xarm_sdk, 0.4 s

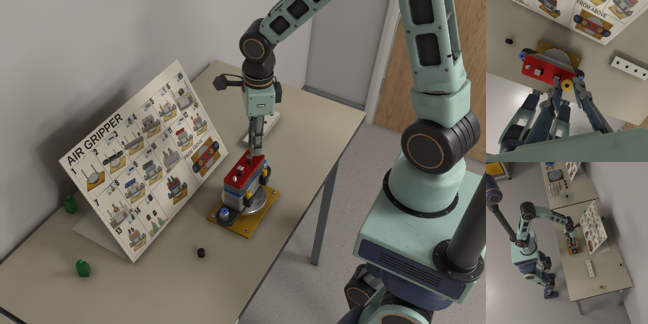R 412 -1 187, 0 0 -100, 61 -79 0, 25. Base. Camera -3 801 1054, 34 -61 -72, -87 -50 1
arm.set_servo_cartesian([411.7, -0.6, 187.3, -180.0, -0.2, 37.6])
arm.set_gripper_position(156)
base.move(0.0, 0.0, 0.0)

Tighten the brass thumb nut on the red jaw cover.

arm.set_servo_cartesian([411.8, -0.6, 187.3, -180.0, 0.2, -15.3])
arm.set_gripper_position(96)
